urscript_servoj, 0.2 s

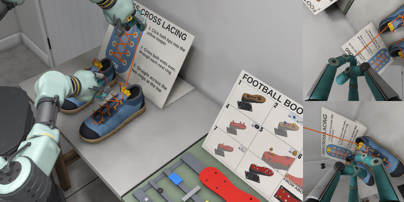R joints 110 39 -90 125 -128 58 54, 506 -5 229, 55 62 -55, -56 -22 -80, 18, tips 0 24 114, 12 6 146, -11 7 147. L joints 138 2 -117 60 -107 103 -141, 629 70 379, 57 25 -78, -72 -31 -62, 10, tips 0 -28 100, 5 -3 145, -4 -3 145. Torso joints 199. Base. Camera 533 -887 1000, 10 71 -70, 99 -14 0
servoj([1.9211, 0.6883, -1.5794, 2.1904, -2.2371, 1.0143, 0.9369]) # right
rq_move(223) # right
set_thumb([0.000, 0.024, 0.114]) # right
set_index([0.012, 0.006, 0.146]) # right
set_middle([-0.011, 0.007, 0.147]) # right
servoj([2.4017, 0.0427, -2.0379, 1.0389, -1.8735, 1.8024, -2.4567]) # left
rq_move(237) # left
set_thumb([0.000, -0.028, 0.100]) # left
set_index([0.005, -0.003, 0.145]) # left
set_middle([-0.004, -0.003, 0.145]) # left
set_torso([0.199])
set_base([0.000, 0.000, 0.0000])

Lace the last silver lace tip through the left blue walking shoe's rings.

rq_move(222) # right
servoj([2.4039, 0.0411, -2.0386, 1.0333, -1.8718, 1.8055, -2.4628]) # left
rq_move(217) # left
set_index([-0.014, -0.001, 0.133]) # left
set_middle([0.014, -0.001, 0.134]) # left
set_base([0.000, 0.000, -0.0002])
